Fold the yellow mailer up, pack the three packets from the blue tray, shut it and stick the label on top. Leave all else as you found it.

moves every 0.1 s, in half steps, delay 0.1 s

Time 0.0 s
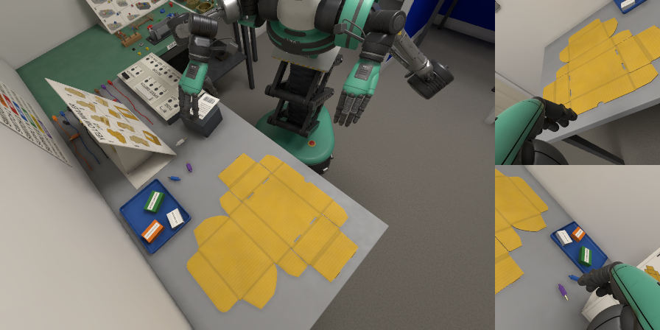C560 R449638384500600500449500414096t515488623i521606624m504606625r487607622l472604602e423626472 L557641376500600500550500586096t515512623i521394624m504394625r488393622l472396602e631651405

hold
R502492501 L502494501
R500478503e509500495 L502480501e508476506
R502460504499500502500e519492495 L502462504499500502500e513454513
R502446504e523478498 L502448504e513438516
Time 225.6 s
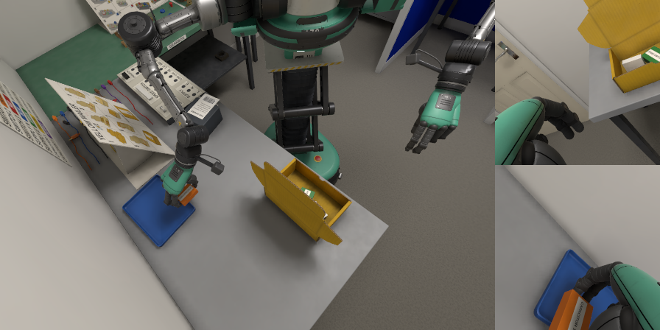C560 R436666325490599506434498425057t515511624i524583625m506583625r490543556l478542551e414591410 L597647348494599487543514589060t515491624i524416625m506416625r490460566l478461560e663593442

R595486558498506496500t502516498
R596488556498506496500m500492499
R597488555498506496500t501517498i500492499
R599488553498506496500
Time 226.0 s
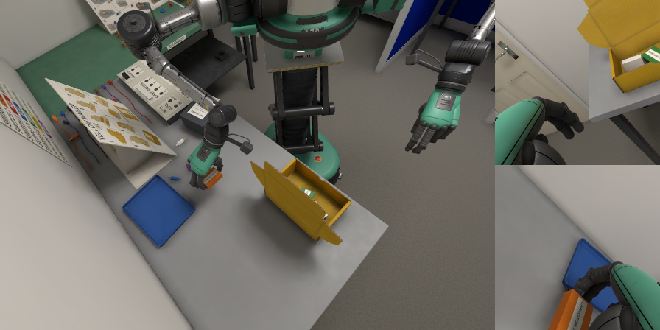C560 R456664336493600504431498428057t515511624i524583625m506583625r490543556l478542551e415591407 L597647348494599487543514589060t515491624i524416625m506416625r490460566l478461560e663593442

R600490552498506496500t500516499
R601492550498506496500e537496445
R603494549497508497500t500514499i499493500m500493499e544496438
R602494546497506497500e556500432
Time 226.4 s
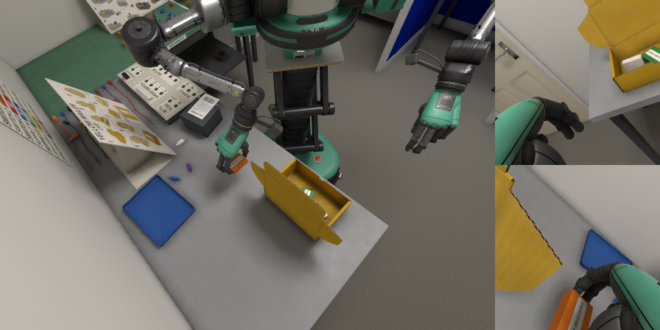C560 R477662347495600502428498431057t515511625i524583625m506583625r490543556l478542551e423590397 L597647348494599487543514589060t515491624i524416625m506416625r490460566l478461560e663593442

R604498544498506496500t501516498i499493500m500492499e565506431
R603498533t501517498i499492500e575508432
R594496493503490503500t501518498e578500437
R585496451508474506500t501517498
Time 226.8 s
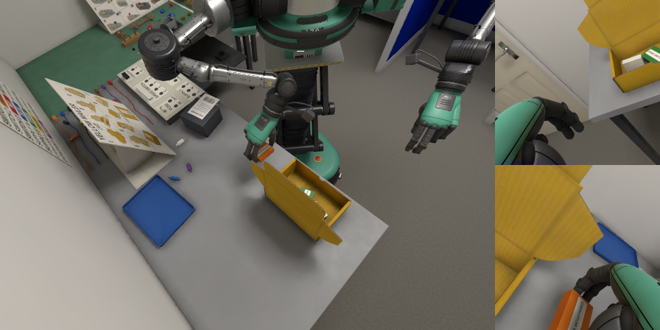C560 R498661352496600501427497431057t515511625i524583626m506583625r490543556l478542551e438591383 L597647348494599487543514589060t515491624i524416625m506416625r490460566l478461560e663593442

R580494429511466509500
R574496423511464509500t501516498
R563500417510464510500
R549504419508466509500e558494478
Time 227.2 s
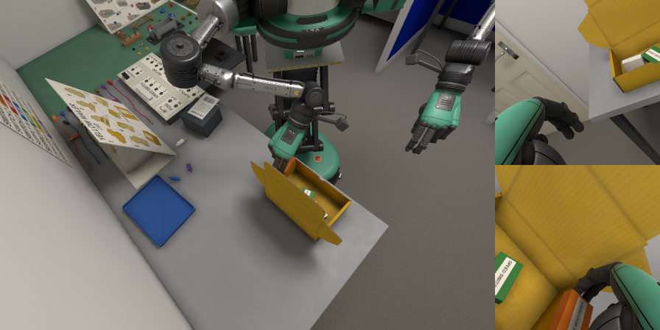C560 R513661337487599507446499416057t515511624i524583626m506583625r490543556l478542551e453590375 L597647348494599487543514589060t515491624i524416625m506416625r490460566l478461560e663593442

R529504446506478505500
R508500478502490501500i500492499
hold
Rt501515498
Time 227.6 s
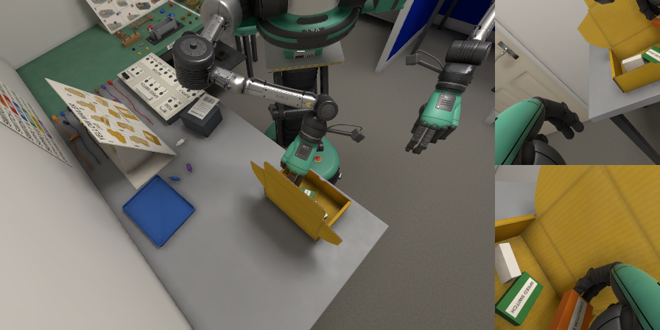C560 R517661330484598508455500411057t515511624i524583625m507583625r490543556l478542551e457590373 L597647348494599487543514589060t515491624i524416625m506416625r490460566l478461560e663593442

hold
hold
R500522497t501514499i499494500m499493499
R498544496t501513499
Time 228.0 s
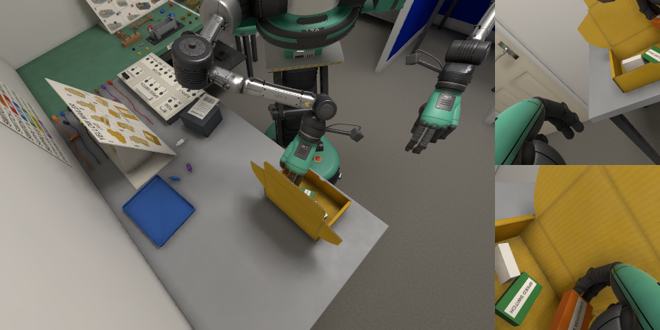C560 R517663330484598508455500411057t515511624i524583625m506583625r490543556l478542551e457590373 L597647348494599487543514589060t515491624i524416625m506416625r490460566l478461560e663593442

R495558496m499494499
R497556495
R497556495t501515499i500493500m500493499e510522498
R497552497
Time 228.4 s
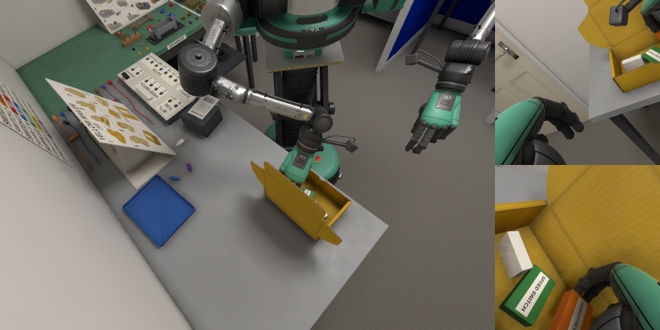C560 R516675329484598508455500411058t515511624i524583625m506583625r490543556l478542551e459596373 L597647348494599487543514589060t515491624i524416625m506416625r490460566l478461560e663593442

R498542499498500499500
R500530500
R500524500
R499524502t500512499i500494499m500494499
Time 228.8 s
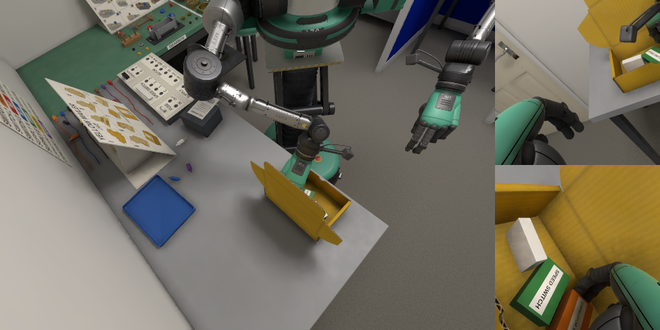C560 R516682328484598508455500410057t515511624i524583626m506583625r490543556l478542551e460600373 L597647348494599487543514589060t515491624i524416625m506416625r490460566l478461560e663593442

R500516500t500504500i500498500m500498500
Rt500499500i500501500m500501500
Rt500499500i500502500m500502500
Rt500499500i500503500m500502500
Rt500498500i500503500m500503500
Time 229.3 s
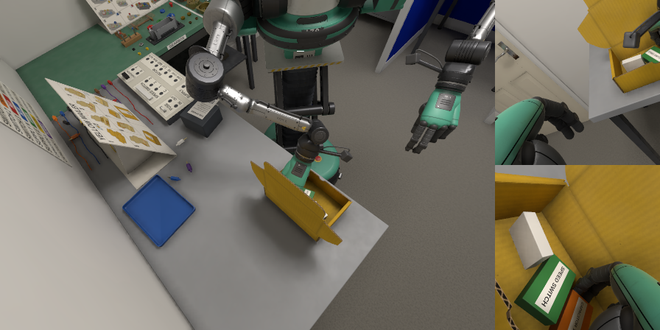C560 R516684328484599507455499410062t515508624i524585625m506586625r490543556l478542551e460601373 L597647348494599487543514589060t515491624i524416625m506416625r490460566l478461560e663593442

Rt500494500i500507500m500505500r500499501l500499501
Rt500493500i500510500m500506500r500499502l500500503
Ri500511500r500498506l500499504
Ri500508500r500499504l501497504
Rr500497504l501498505
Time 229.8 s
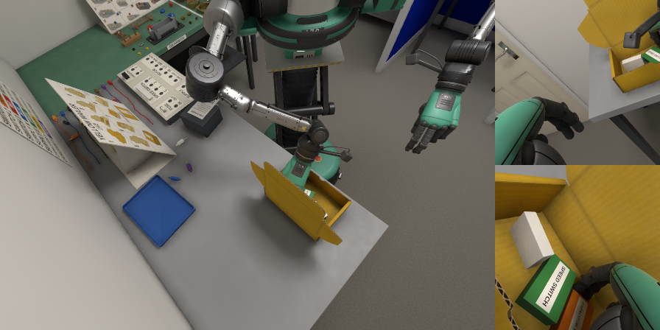C560 R516684328484599507455500410077t515502624i523595626m506591625r490541560l478540555e460601373 L597647348494599487543514589060t515491624i524416625m506416625r490460566l478461560e663593442

Rr500499505l501500503
Rl500501503
Ri500499499l501500502
Ri500498499
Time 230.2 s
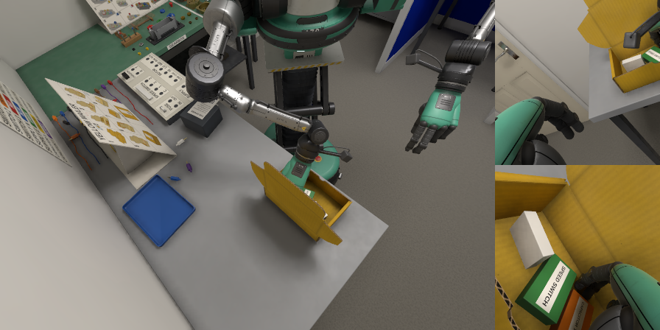C560 R516684328484599507455500410078t515501624i524597625m506591625r490540565l478540559e460601373 L597647348494599487543514589060t515491624i524416625m506416625r490460566l478461560e663593442

Ri500497500r500500501
Ri500497501
R500494500
R500472500i500497500
R500446500e490470500
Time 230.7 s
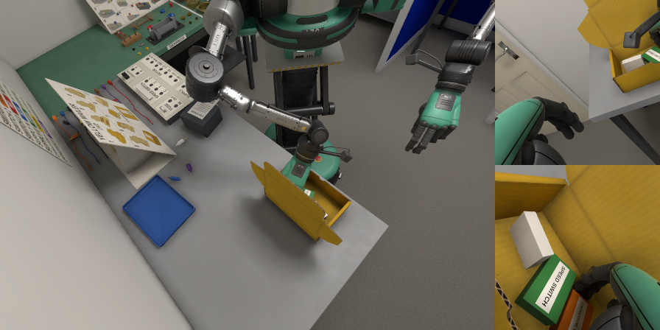C560 R516684328484598508455500410076t515501624i523593626m506591625r490540566l479539560e460600373 L597647348494599487543514589060t515491624i524416625m506416625r490460566l478461560e663593442

R497434500e489462501
R500432503e487464503
R505428509495494496500e476466506
R512430517489486491500e468466510
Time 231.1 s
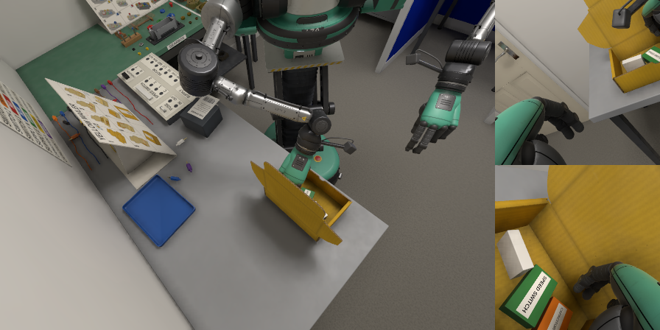C560 R516670329485599507456499410076t515501624i523592625m506591625r490540566l479539560e456593373 L597647348494599487543514589060t515491624i524416625m506416625r490460566l478461560e663593442

R520434529485484490500
R528444541485484490500
R535458552486482489500
R536472553488484490500
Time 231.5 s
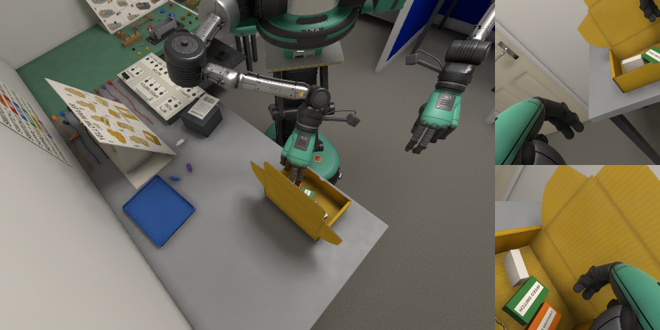C560 R521657335492600495466493406076t515501624i523592625m506591625r490540566l479539560e451588376 L597647348494599487543514589060t515491624i524416625m506416625r490460566l478461560e663593442

R523486535492490494500
R510496513
hold
hold
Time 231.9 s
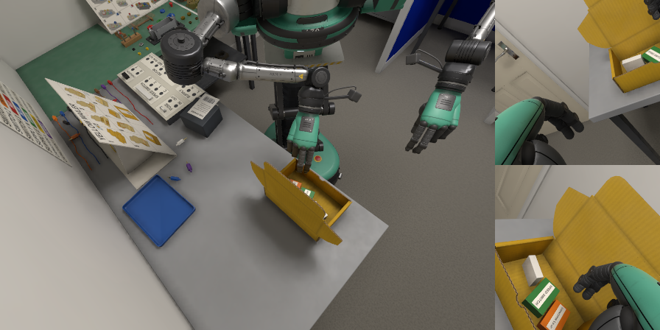C560 R525654341497599490472489405076t515501624i523592625m506591625r490540566l479539560e451588376 L597647348494599487543514589060t515491624i524416625m506416625r490460566l478461560e663593442

B500502498
B501507491
B502515481
R503500500500500500500 B504524471
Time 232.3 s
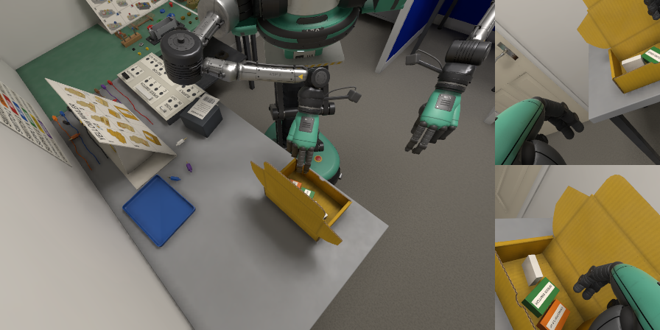C560 R525654341497599490470489405076t515501624i523592625m506591625r490540566l479539560e452588378 L597647347494599487545514588060t515491624i524416625m506416625r490460566l478461560e666593438

B505532461
B506539452
B507545444
B509551437
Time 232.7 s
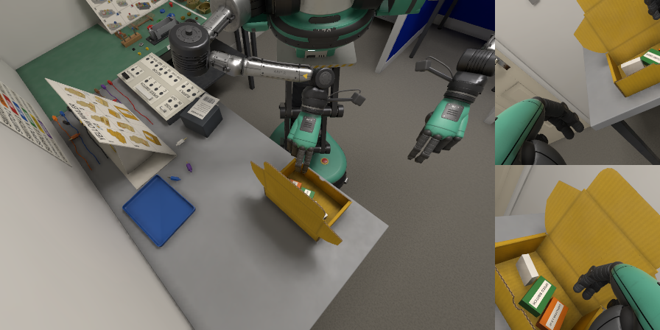C560 R526654341496599490459489409076t515501624i523592625m506591625r490540566l479539560e458588387 L598647338492599488555514582060t515491624i524416625m506416625r490460566l478461560e678593418

B511555432
B511559427
B512561424
B512563422
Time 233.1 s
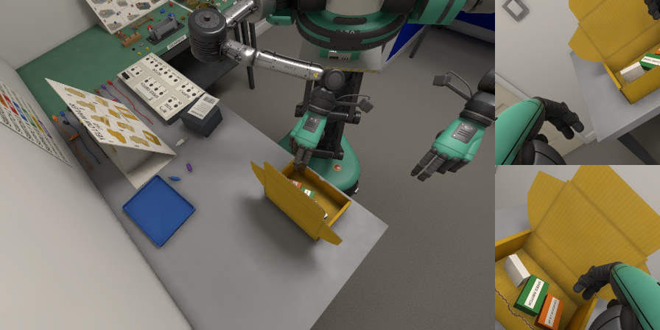C560 R526655341494599492442489420076t515501624i523592625m506591625r490540566l479539560e470588400 L597647323490599490571514569060t515491624i524416625m506416625r490460566l478461560e692593384

B512563422
B512562423
B512560425
B511557429
